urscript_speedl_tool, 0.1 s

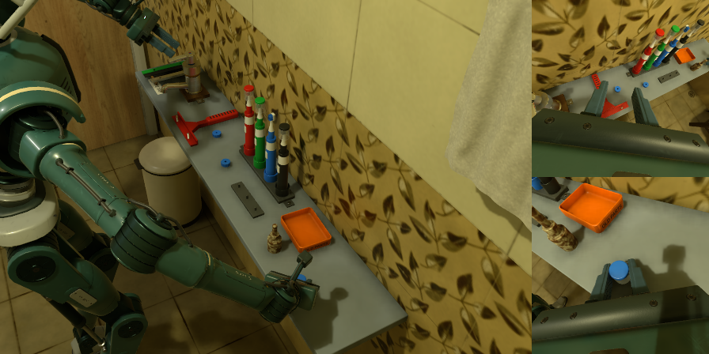R 83 983 727, 29 65 71, 93 0 -37, 26. L -259 718 1328, 76 64 -10, -13 0 -99, 40. Camera 1003, 0 67 74, 100 0 0

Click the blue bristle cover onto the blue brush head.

speedl(in_tool([0.077, 0.001, -0.063, 0.00, 0.00, 0.00]), a=5) # right
rq_move(254) # right
speedl(in_tool([0.000, 0.000, 0.000, 0.00, 0.00, 0.00]), a=5) # left
rq_move(163) # left
